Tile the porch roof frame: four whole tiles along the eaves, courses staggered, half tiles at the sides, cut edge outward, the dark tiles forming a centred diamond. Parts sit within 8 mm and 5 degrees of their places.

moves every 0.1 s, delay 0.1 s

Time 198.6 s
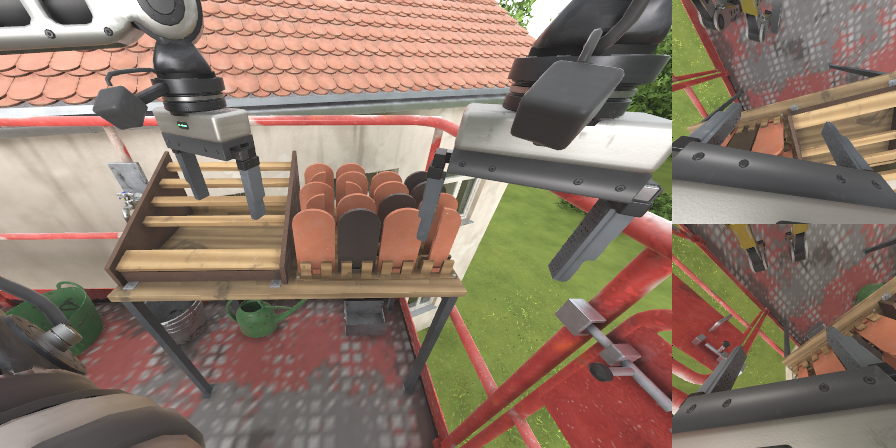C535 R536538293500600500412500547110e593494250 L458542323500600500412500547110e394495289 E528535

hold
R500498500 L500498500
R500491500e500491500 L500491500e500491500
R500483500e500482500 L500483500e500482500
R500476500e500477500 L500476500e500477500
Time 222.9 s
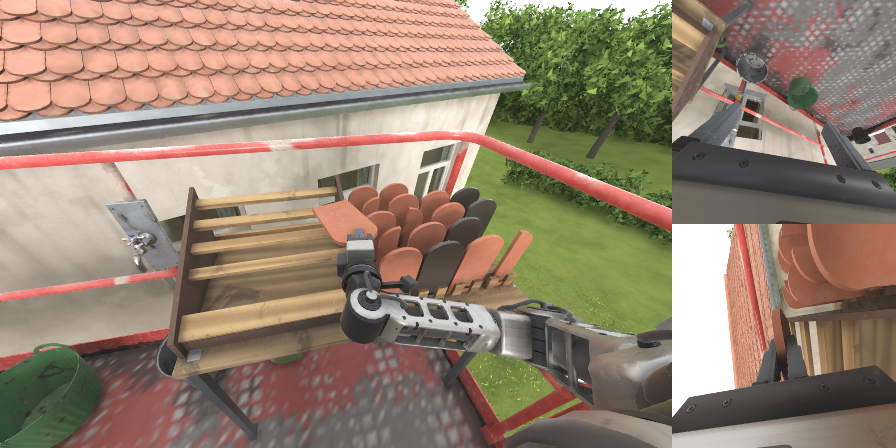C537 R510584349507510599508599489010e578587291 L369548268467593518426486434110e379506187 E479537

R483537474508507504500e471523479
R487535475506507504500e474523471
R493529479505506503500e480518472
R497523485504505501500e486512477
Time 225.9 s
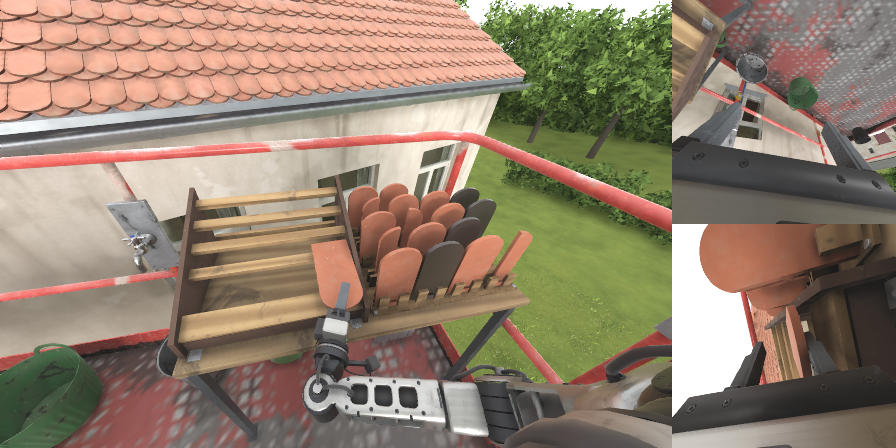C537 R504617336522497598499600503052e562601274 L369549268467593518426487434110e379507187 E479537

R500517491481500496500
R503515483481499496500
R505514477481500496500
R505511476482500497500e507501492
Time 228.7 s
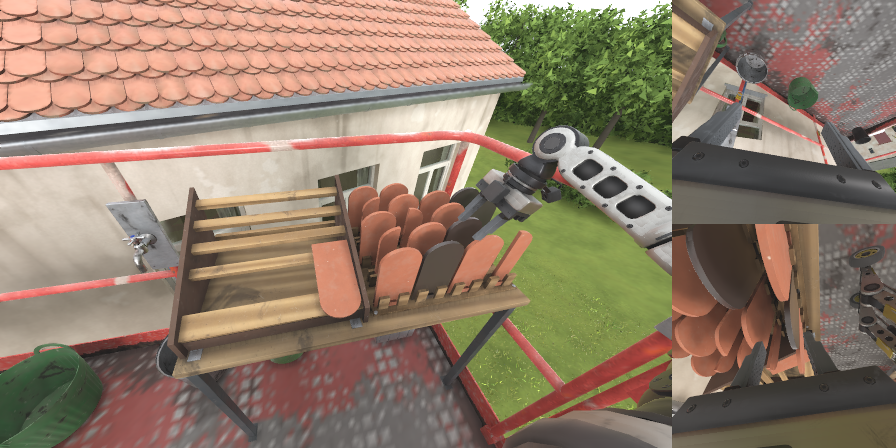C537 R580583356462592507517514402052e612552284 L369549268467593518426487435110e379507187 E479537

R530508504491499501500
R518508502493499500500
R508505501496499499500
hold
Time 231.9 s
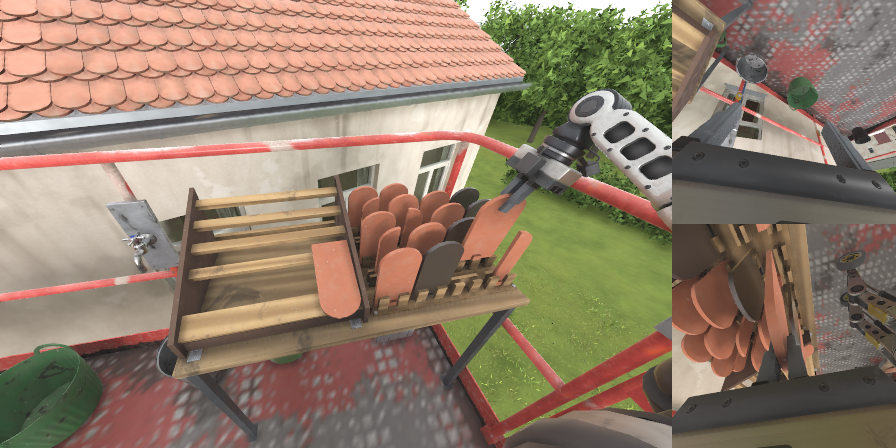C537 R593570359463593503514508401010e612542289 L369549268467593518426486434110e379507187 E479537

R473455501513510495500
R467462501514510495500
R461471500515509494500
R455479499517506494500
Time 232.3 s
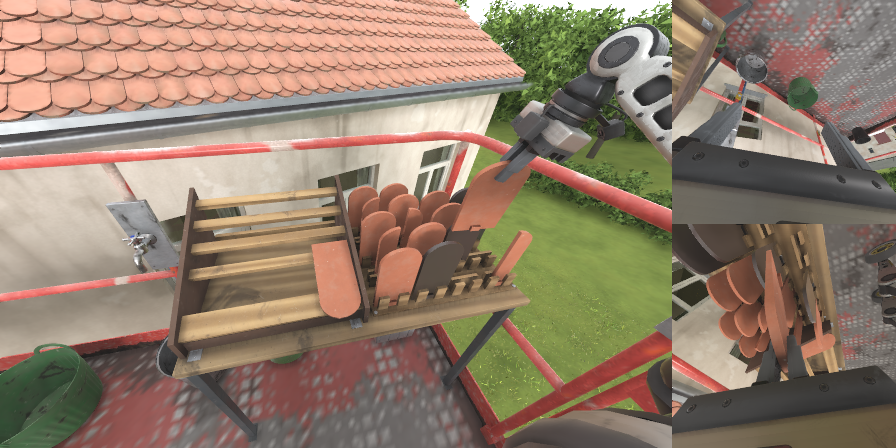C537 R581549359474593527498527404010e613538288 L369549268467593518426486434110e379507187 E479537

R451488497517503495500
R449495496517501496500
R448502496518500497500
R448508495518498497500
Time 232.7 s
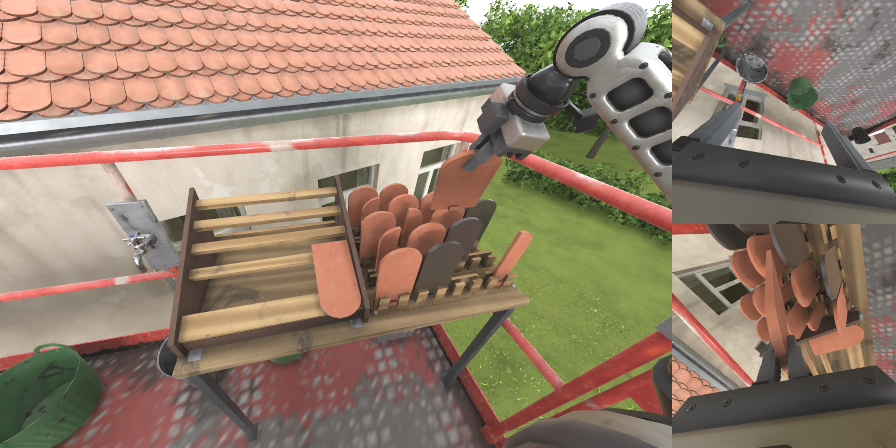C537 R561543359484585550495550414010e611541291 L369549268467593518426486434110e379507187 E479537

R450513494517497497500
R451515493516496498500
R452517492516495499500
R452519491516494499500
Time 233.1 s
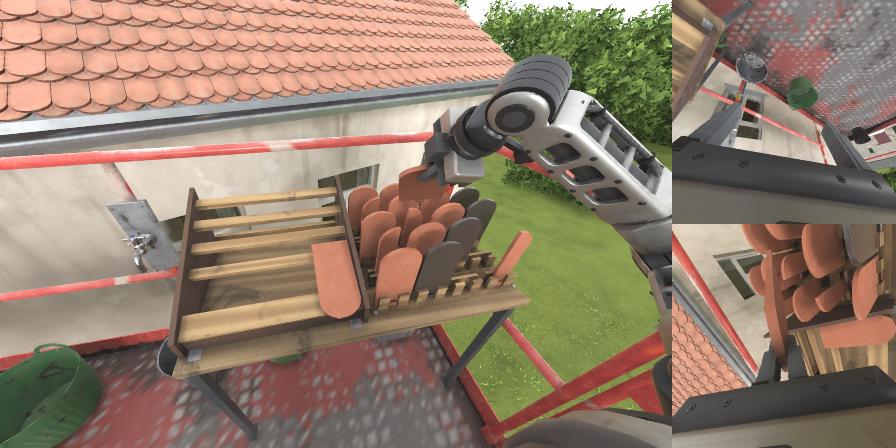C537 R540549357486570569500570429010e605548297 L369549268467593518426486434110e379507187 E479537

R454522491516493499500
R455524490516493500500
R456525489515493501500e476538500
R457525488515493501500
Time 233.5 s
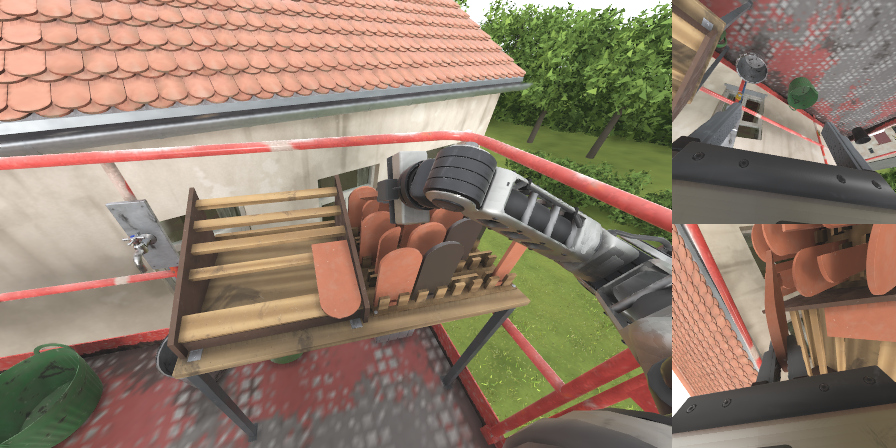C537 R522557353480555581506583445010e596560300 L369549268467593518426486434110e379507187 E479537

R459526487515493502500
R460527486515492503500
R461530485514492503500
R462531485513492503500
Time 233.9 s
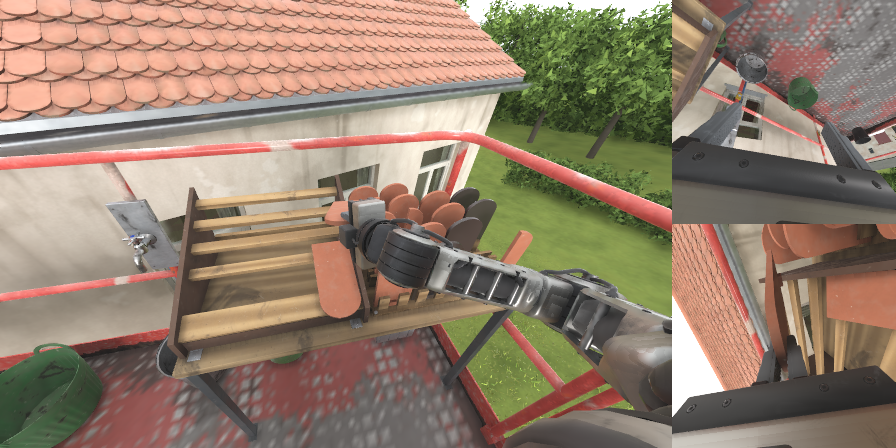C537 R501571347468534588509594467010e587575297 L369549268467593518426487434110e379507187 E479537

R464532484513492503500
R466532482512492504500
R468534480512491504500
R470535479511491504500e489517483
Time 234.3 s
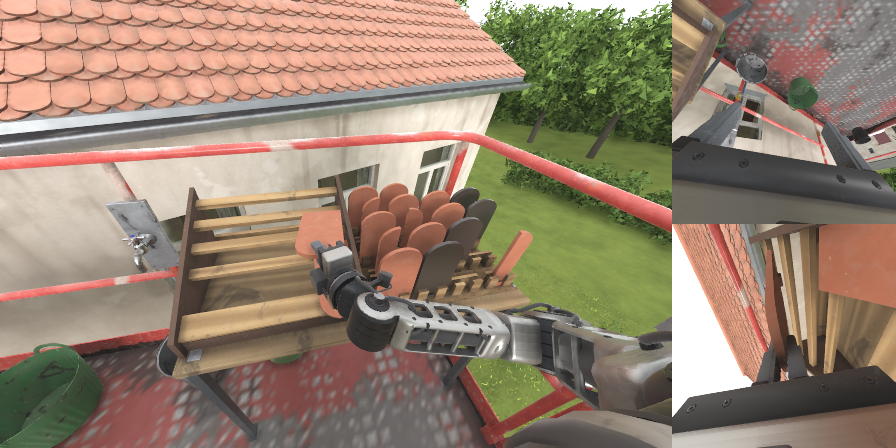C537 R485585340456517588506599485010e581587289 L369549268467593518426486434110e379507187 E479537

R475536479509492504500e489514485
R481533481508493504500e490512486
R488528484507495503500e493509489
R494522488505497502500
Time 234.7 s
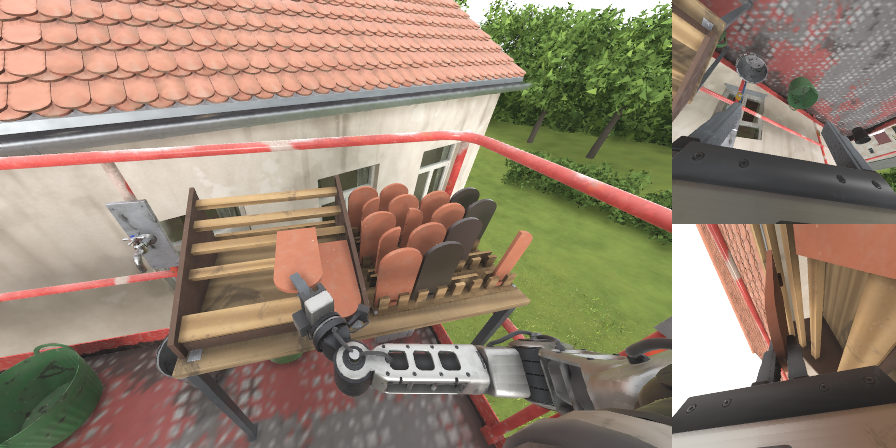C537 R474601331444503583501600498010e576593282 L369549268467593518426486434110e379507187 E479537

R498512493
R500503498502500500500
hold
hold
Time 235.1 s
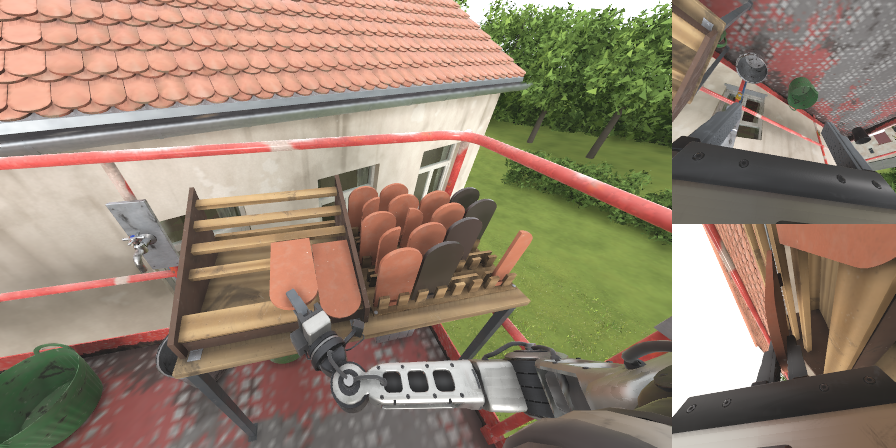C537 R472608328442499581500600501010e575595280 L369549268467593518426487434110e379507187 E479537

hold
R499505504503501501500
R497512507
R498515506503500501500
R500514504
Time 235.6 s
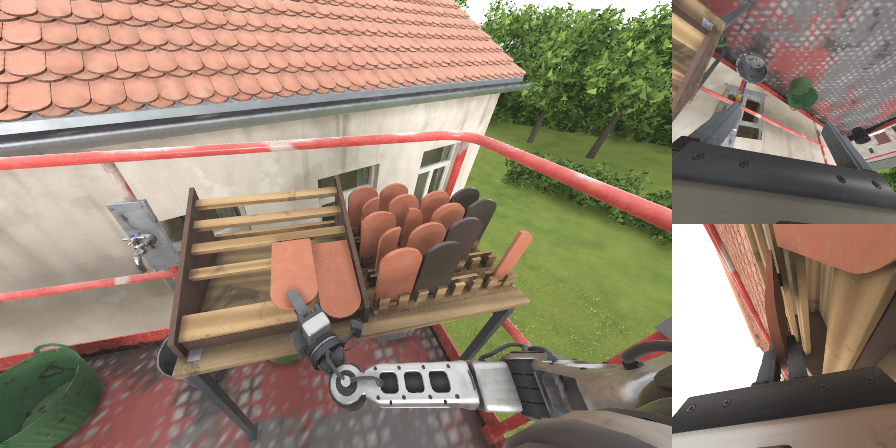C537 R472611330443498582499600502010e573596280 L369549268467593518426487434110e379507187 E479537

R502511501
R503507499501500500540
R502503498501500500540
R501502499501500500531
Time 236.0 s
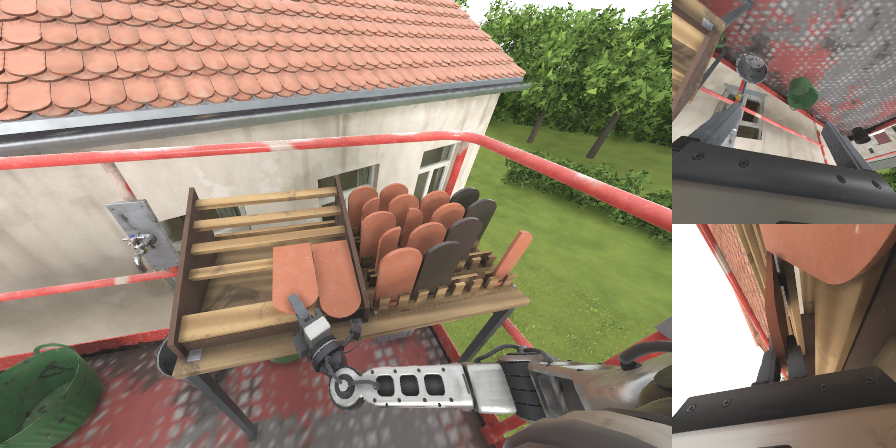C537 R472616330442497582499600503021e572596279 L369549268467593518426487434110e379507187 E479537

hold
hold
hold
R500504500496500499500
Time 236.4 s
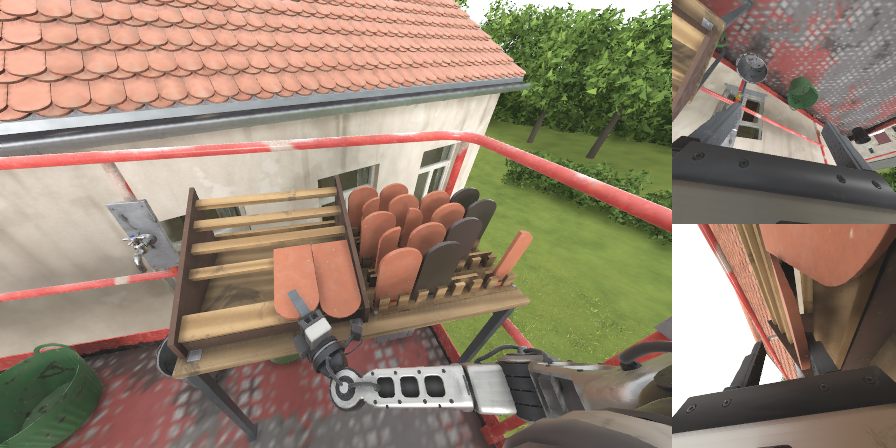C537 R472616330442496581499600504053e572596279 L369549268467593518426487434110e379507187 E479537

R500508500492500498500
R500509500490500498500
R501510499489500498500
R502512492486500497500
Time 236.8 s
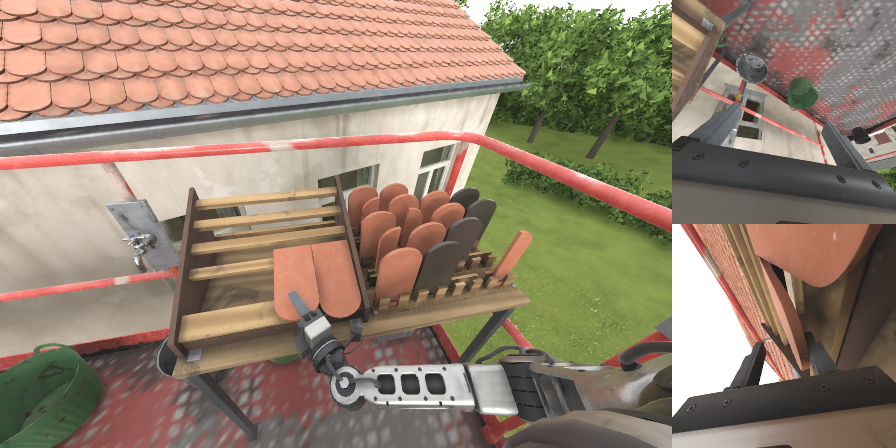C537 R472618330442503582501600497053e573596279 L369549268467593518426487434110e379507187 E479537

R504514483483500496500
R505513477482500496500
R505511477482500496500e507497499
R507498488484501496500e507493508
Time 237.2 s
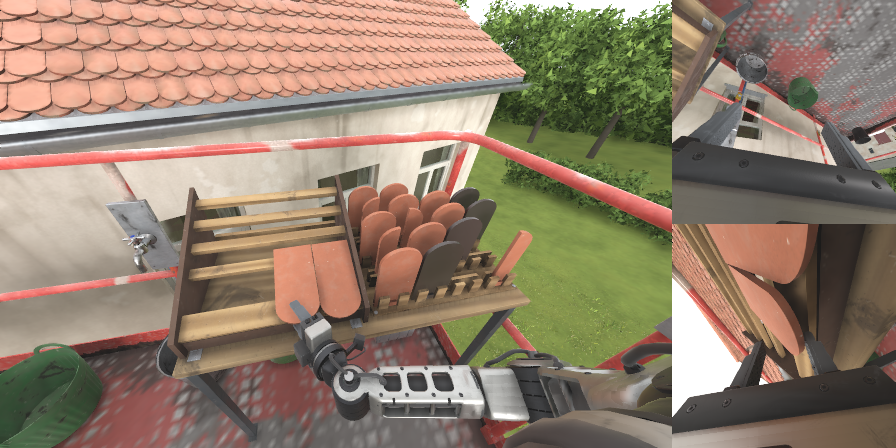C537 R474624325443526578506596472053e575596277 L369549268467593518426487434110e379507187 E479537

R510484503486501495500
R514475518487501495500
R518470527486500495500
R521469531486500494500
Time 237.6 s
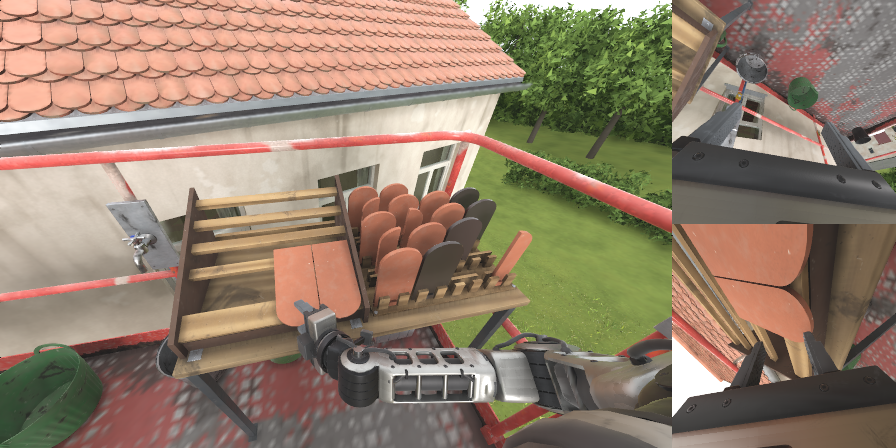C537 R478619325447546571511587452052e579591284 L369549268467593518426487434110e379507187 E479537

R521470533486500494500
R522473534485501494500
R523474535485501494500
R524477537485501495500
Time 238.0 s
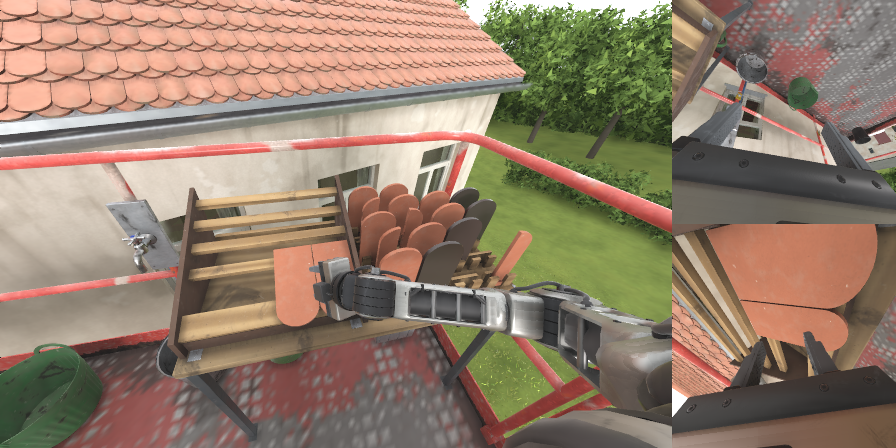C537 R486608337451562561517576437052e585577297 L369549268467593518426487434110e379507187 E479537

R525478537485501495500
R526480537484501494500
R527482537484502494500
R528484537484502494500
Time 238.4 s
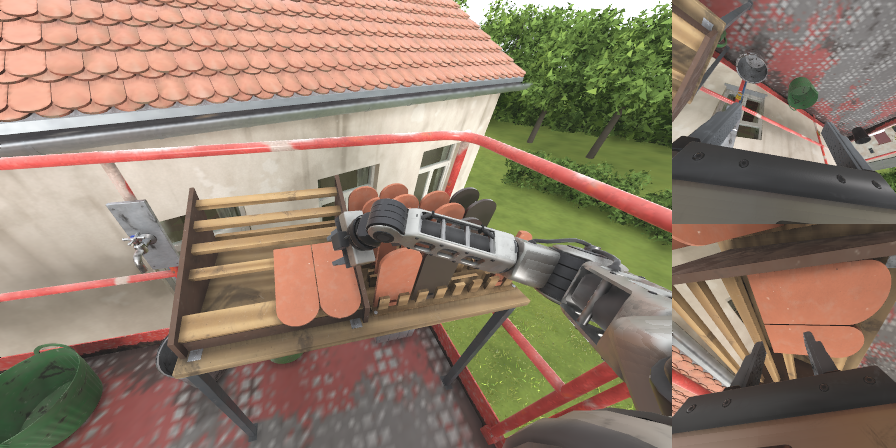C537 R496598353457577547522559422052e587564305 L369549268467593518426487434110e379507187 E479537

R530485537484502494500
R532487536484502494500
R533488535484503494500
R533490533484503494500
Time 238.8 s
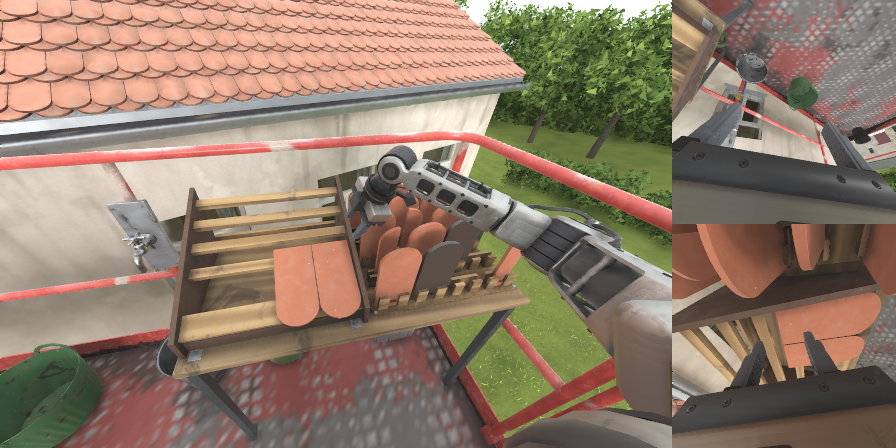C537 R511590371467591525524534409052e583556312 L369549268467593518426487434110e379507187 E479537

R532492529486503494500
R530495523488503494500
R526497518489503494500
R519500512491502495500
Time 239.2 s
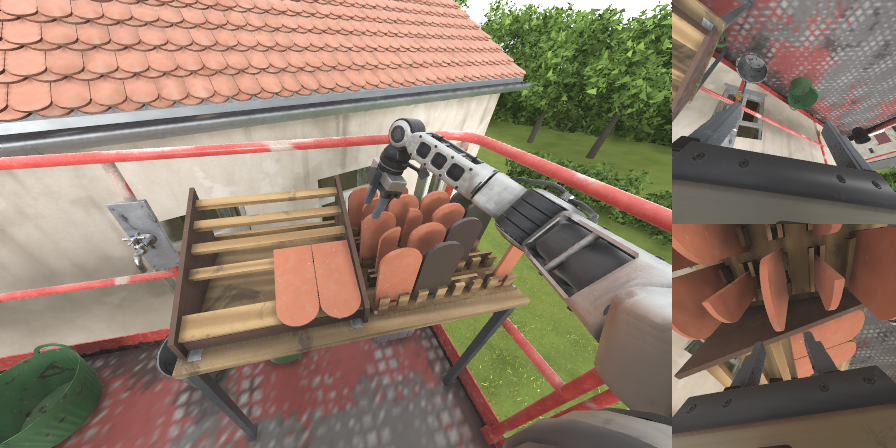C537 R524586383475597506522512403052e573548319 L369549268467593518426487434110e379507187 E479537

R512503507493502496500
R507503503
hold
hold
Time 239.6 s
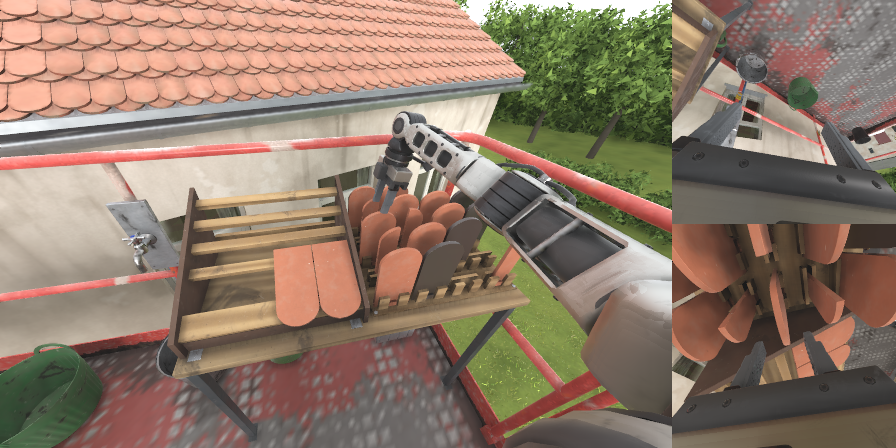C537 R530586386480598496520500402052e566544322 L369549268467593518426487434110e379507187 E479537

hold
R499519500
R499536500
R499537501
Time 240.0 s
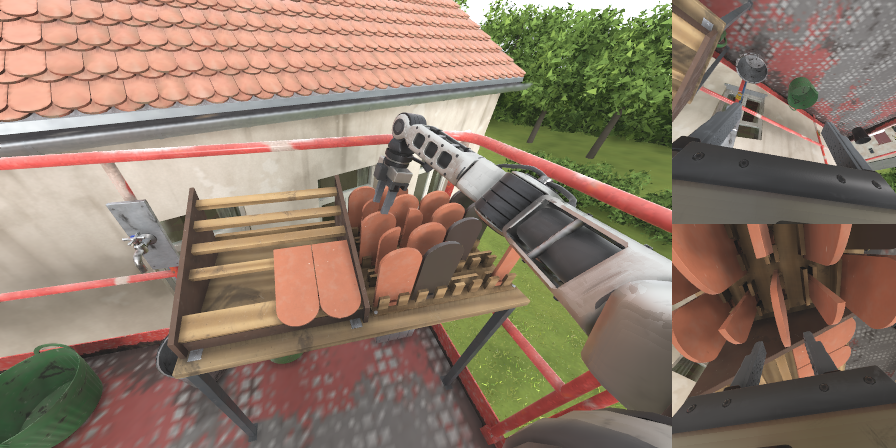C537 R530587386480598496520500402052e566545322 L369549268467593518426487434110e379507187 E479537

R500526501
R500514500
hold
hold
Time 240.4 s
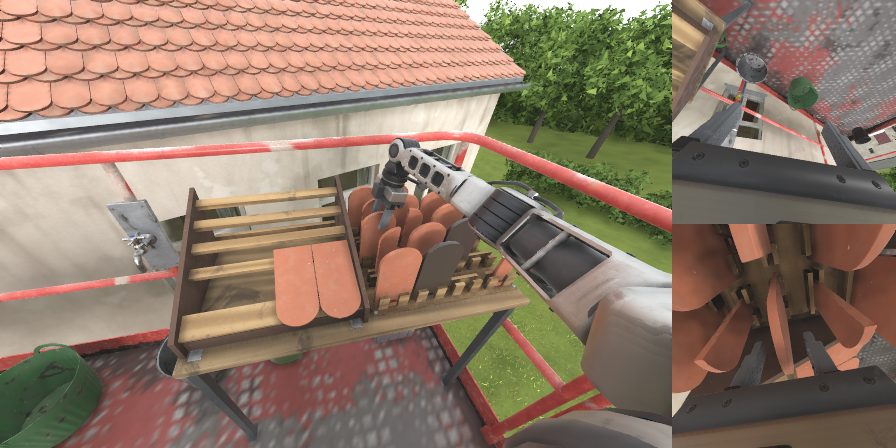C537 R530601386480598496520500402052e565550321 L369549268467593518426487434110e379507187 E479537

R500500500499501500460
R500500500499500500460
R500500500500500500460
R500500500500500500483
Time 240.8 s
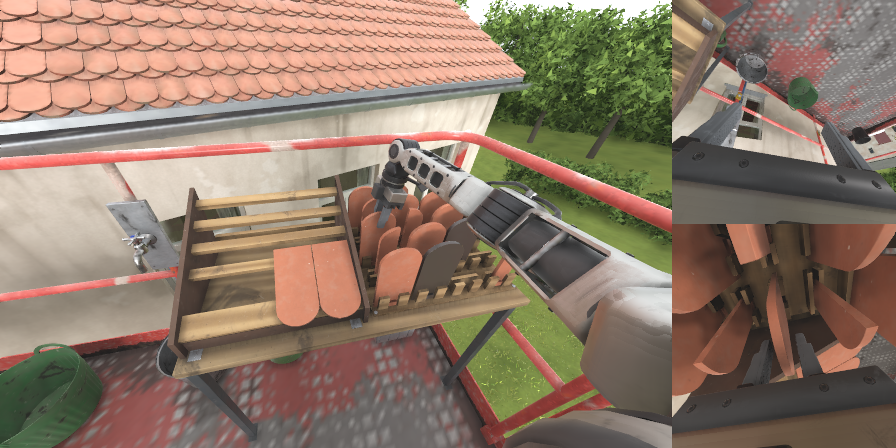C537 R530601386480598495519499402032e564550321 L369549268467593518426487434110e379507187 E479537

hold
R500500500500500500500
R500498500
R500489500
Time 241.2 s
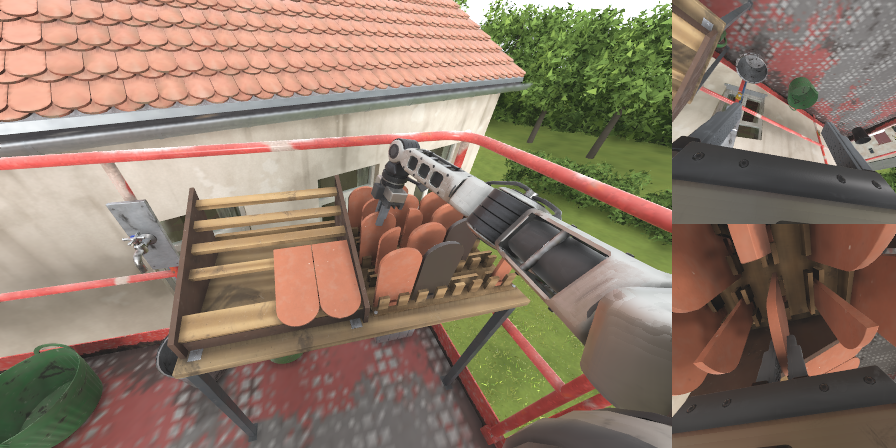C537 R530601386480598496519500402010e565550321 L369549268467593518426487434110e379507187 E479537

R500478500
R499466500
R500458499501500501500
R501454497505501500500e516485499
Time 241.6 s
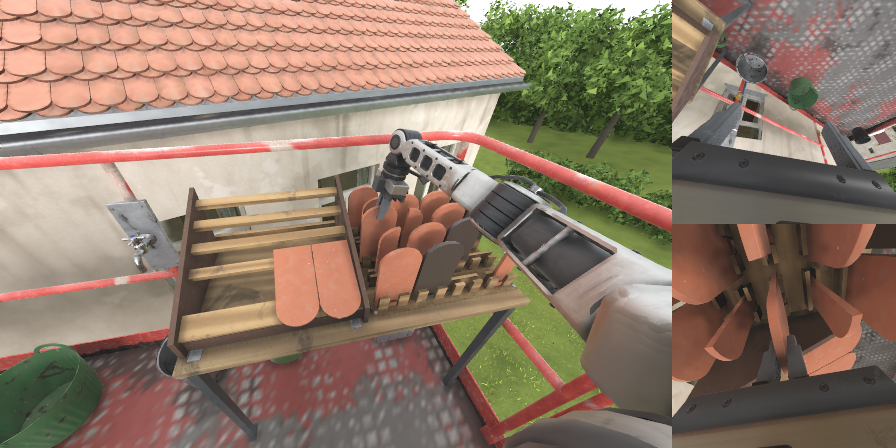C537 R530594386480598495519499402010e565547321 L369549268467593518426487434110e379507187 E479537

R501454493510501499500e527489494
R498454485512502498500e531493490
R494456479513502498500e528494490
R488461474515501498500
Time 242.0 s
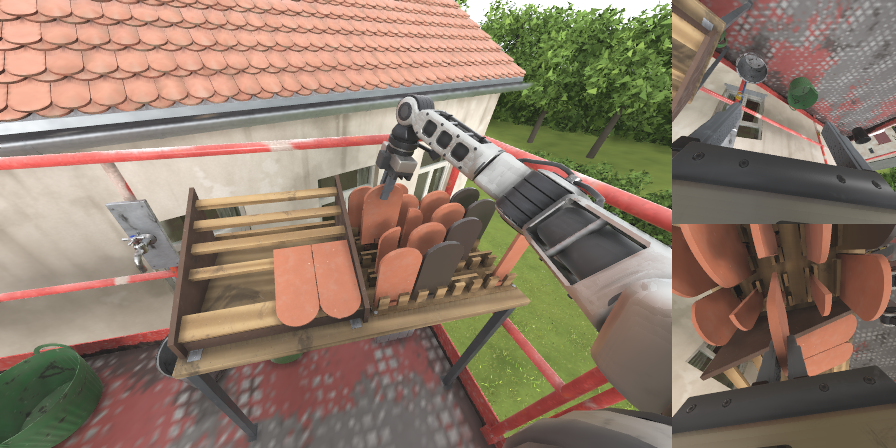C537 R530575383482598508517511402010e574542319 L369549268467593518426486434110e379507187 E479537

R482467471516501499500
R475477468517500499500
R469485468517499500500
R464494469518498501500
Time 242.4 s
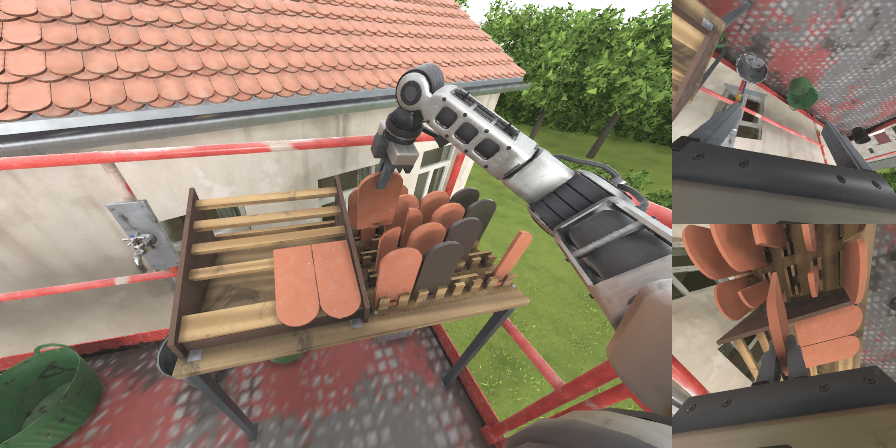C537 R523561371485594531516533407010e583542316 L369549268467593518426486434110e379507187 E479537

R461500470518498502500
R460507471517497503500
R459510473517497504500
R459514475517497504500
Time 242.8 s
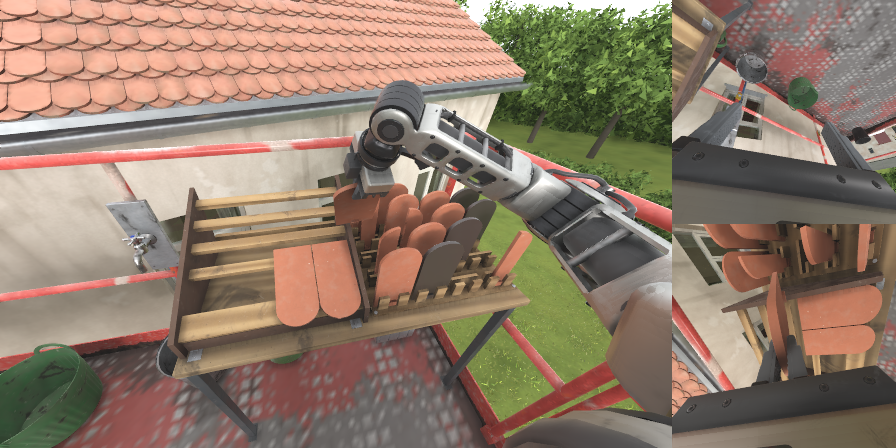C537 R507561359482582554517557419010e581546316 L369549268467593518426486434110e379507187 E479537

R459517476517497504500
R460520477517497504500
R461521478517497504500
R461522479516497505500e470522500
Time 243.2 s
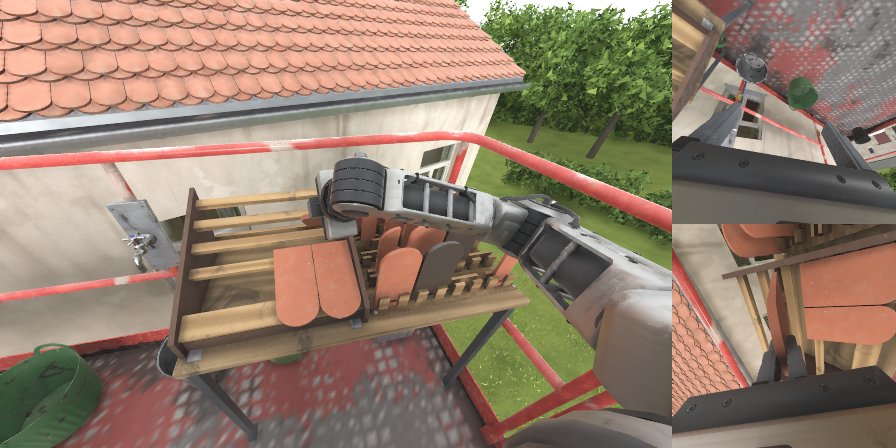C537 R492568350476568570517574434010e571554318 L369549268467593518426486434110e379507187 E479537

R462523479516497505500e469522498
R463525480517497505500
R464526480517498505500
R465527481516498505500
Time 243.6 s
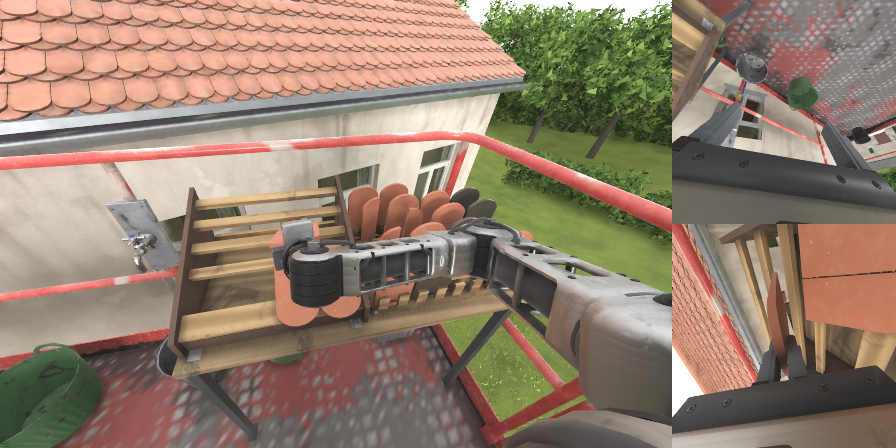C537 R473580340469545584513589457010e558564317 L369549268467593518426486434110e379507187 E479537

R465528481516497505500
R466529481516497506500e468521484
R468529481516498506500e467520482
R471529482516499505500e468520480
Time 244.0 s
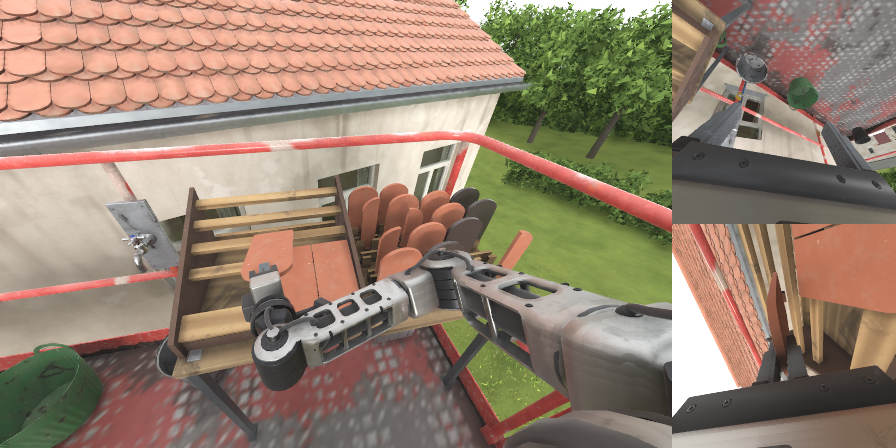C537 R458593331463522590507598479010e544575310 L369549268467593518426486434110e379507187 E479537

R475528484514499504500e471518478
R482523487512499504500e477514480
R488518490509499503500
R494510495
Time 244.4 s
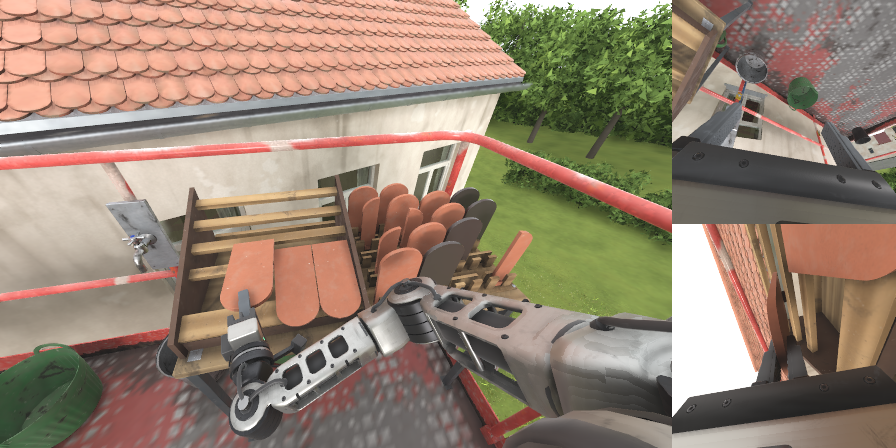C537 R447605325461502592500600498010e532583302 L369549268467593518426486434110e379507187 E479537

hold
hold
R501498500
R500500500
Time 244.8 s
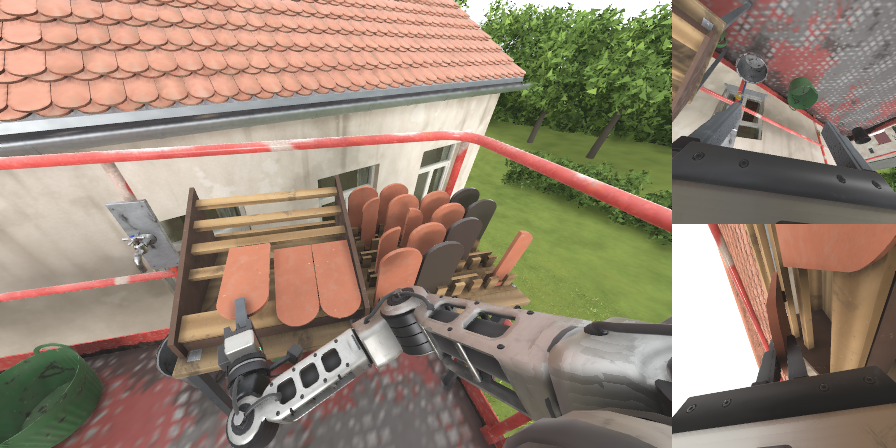C537 R445608323460499592500600501010e529584299 L369549268467593518426486435110e379507187 E479537

R499506503503500501500
R498512505504500501500
R499515505
R500514502502500500500
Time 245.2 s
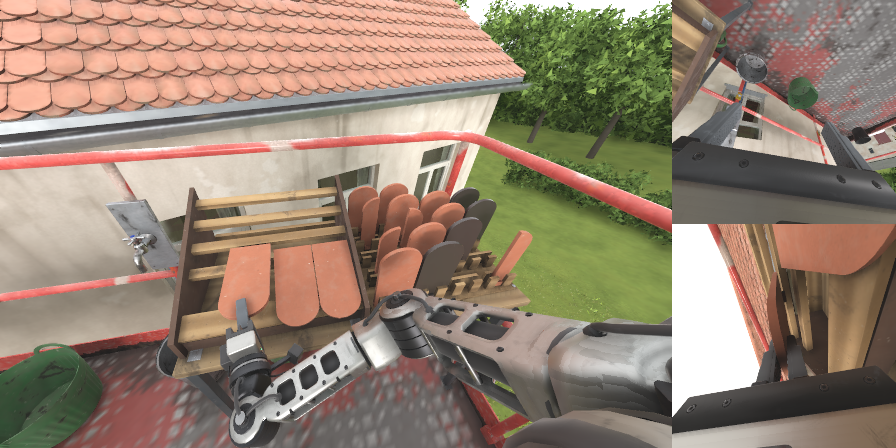C537 R445611325460497592499600503010e529585298 L369549268467593518426487434110e379507187 E479537

R502511500
R503508499502500500540
R502504499502500500540
R501500499502500500540
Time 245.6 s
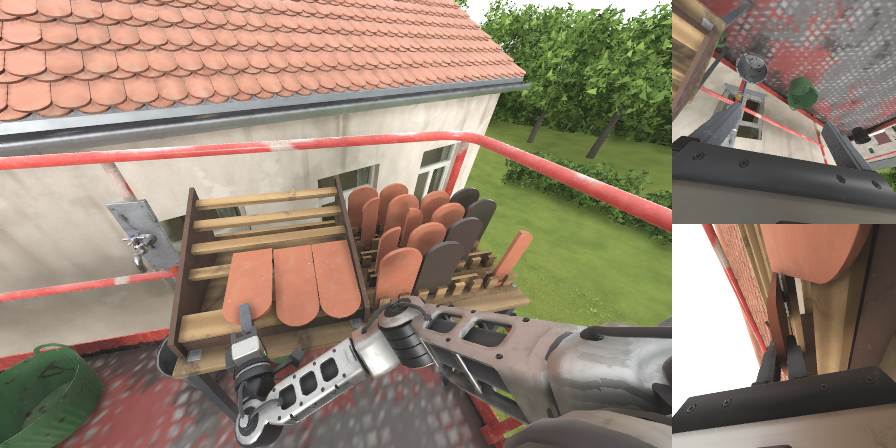C537 R445617325460496592499600504010e528587296 L369549268467593518426487434110e379507187 E479537

R500500499501500500512
hold
hold
hold
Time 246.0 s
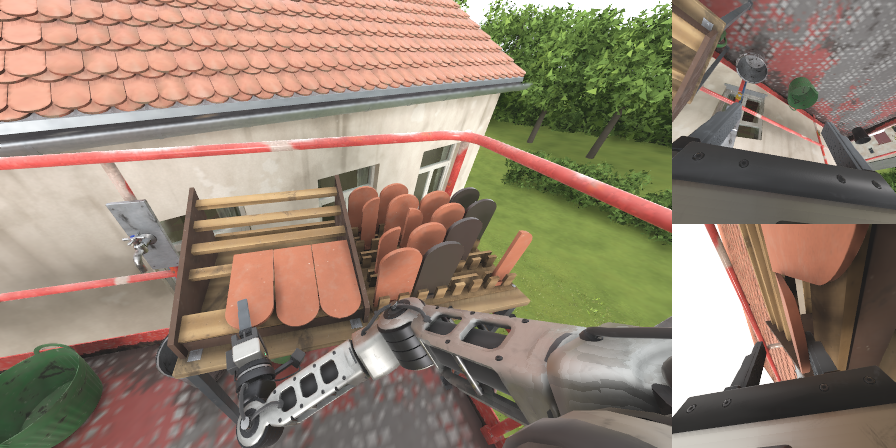C537 R445617325460495592499600506052e528587296 L369549268467593518426487434110e379507187 E479537

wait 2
R500504500495501499500
R500508500491501499500
R500509500489500498500
R501509499489500498500
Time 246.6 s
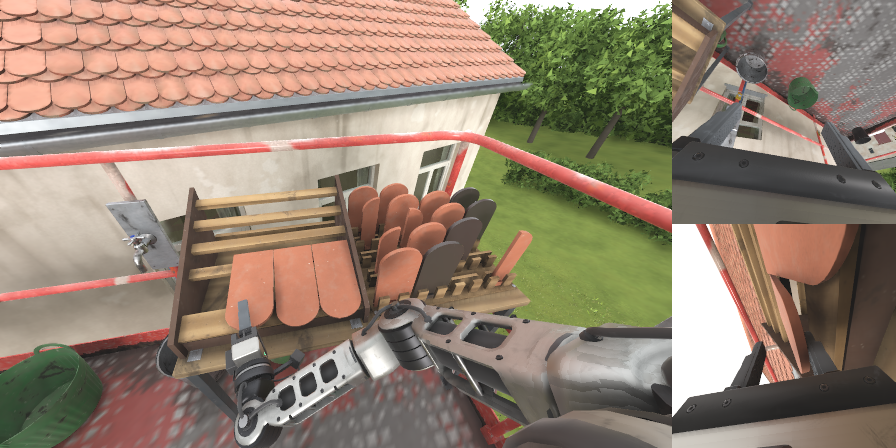C537 R445618325461499592500600501052e528587295 L369549268467593518426487434110e379507187 E479537

R502511492486500497500e505499503
R503513484483500497500
R504513477482500496500
R506511475482500496500
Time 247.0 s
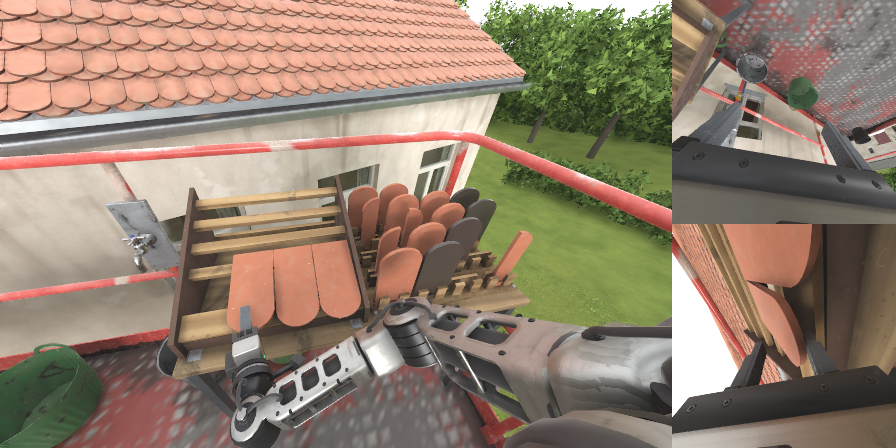C537 R446623322462521590504598479052e531587296 L369549268467593518426487434110e379507187 E479537

R510496482483501497500
R515480493485502498500
R522468503485503497500e518489518
R529464508484504497500e521486520
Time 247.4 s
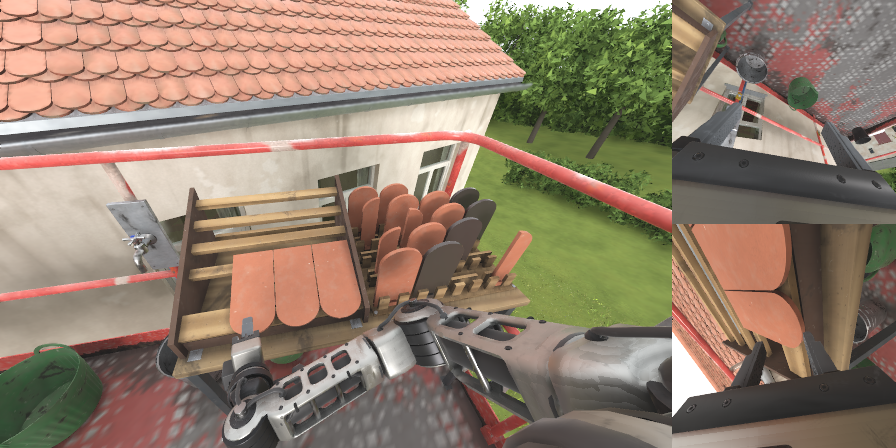C537 R450622314464544582508589455052e536588297 L369549268467593518426487434110e379507187 E479537

R533464511483505497500e525486519
R536466513482505497500e528486516
R538468515482504498500e532485515
R540471516482503499500
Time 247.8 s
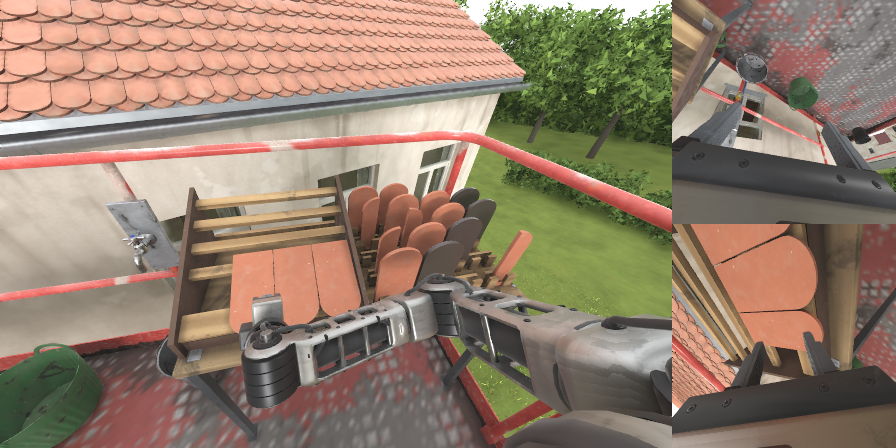C537 R464607318471565570508574434052e546582305 L369549268467593518426487434110e379507187 E479537

R541475517482502500500
R542478518482501500500
R544481518483499501500
R545484518483498501500
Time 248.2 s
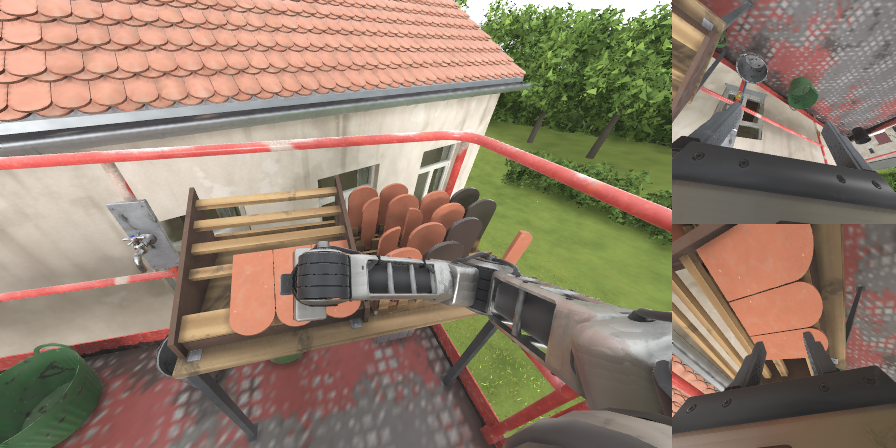C537 R481595325473582551506554416052e563575309 L369549268467593518426487435110e379507187 E479537

R546487517483498502500
R546489518483497502500
R546492518484496502500
R546493518485496503500
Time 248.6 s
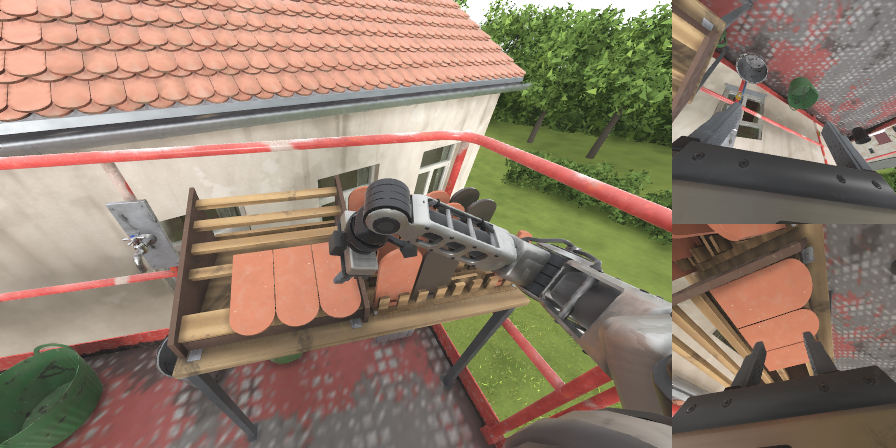C537 R501589333469591528508532406052e584566306 L369549268467593518426487435110e379507187 E479537

R547494518486495503500
R547495518487495503500
R544497517489495502500
R541499515490496502500
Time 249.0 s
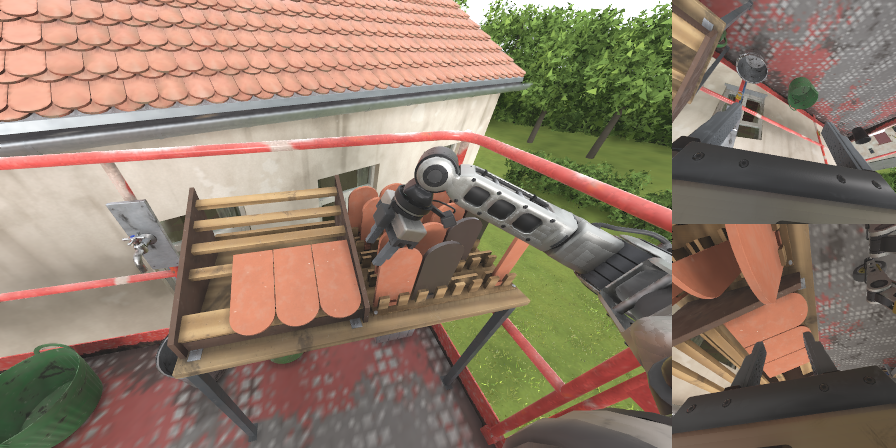C537 R519586340464593509513515402052e599557300 L369549268467593518426487435110e379507187 E479537

R533500513492497502500
R525501509494497501500
R514502505496498500500
hold
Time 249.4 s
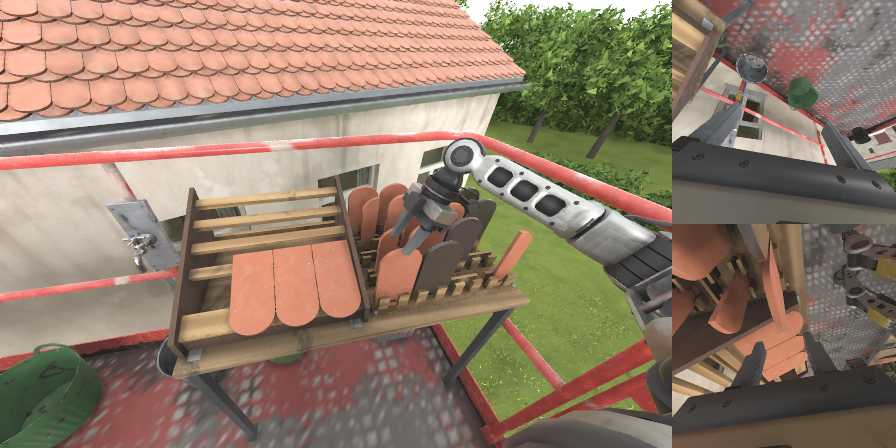C537 R536586346460592493519501402052e603553297 L369549268467593518426487434110e379507187 E479537

hold
hold
R499518500
R499535501
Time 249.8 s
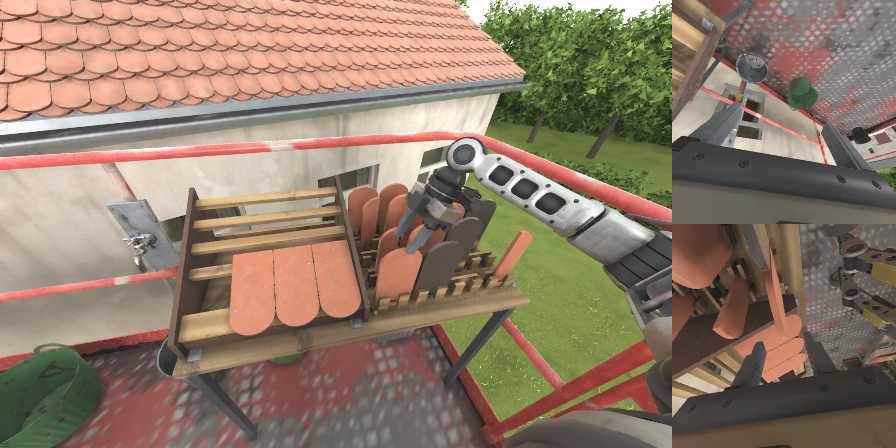C537 R537586347461592492520499402052e603553297 L369549268467593518426487434110e379507187 E479537

R499537500
R499527500501500500500
R499514500
hold
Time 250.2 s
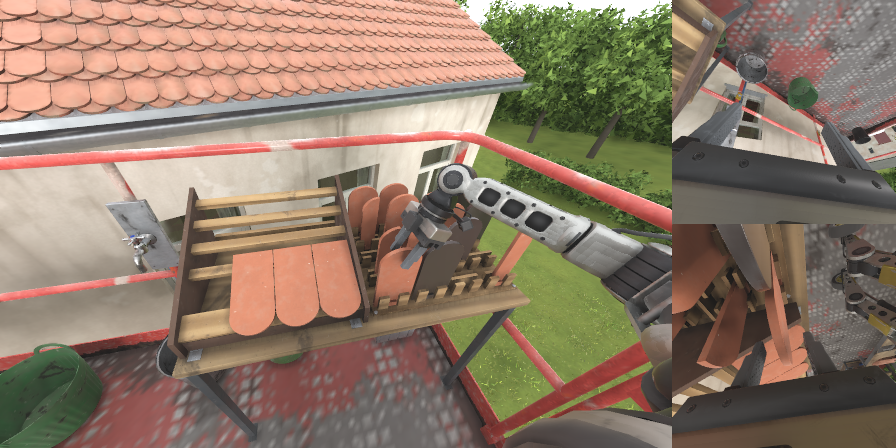C537 R537598347461592492520499402052e603557295 L369549268467593518426487435110e379507187 E479537

R500500500
R500500500500500500460
R500500500500500500460
R500499500500500500460
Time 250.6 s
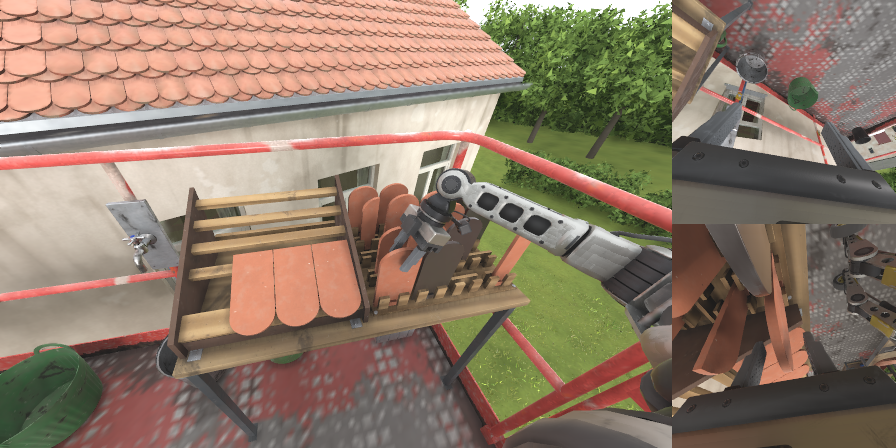C537 R537601347461592492520500402047e603557295 L369549268467593518426487434110e379507187 E479537

R500499500500500500484
hold
hold
R500498500
R500489500
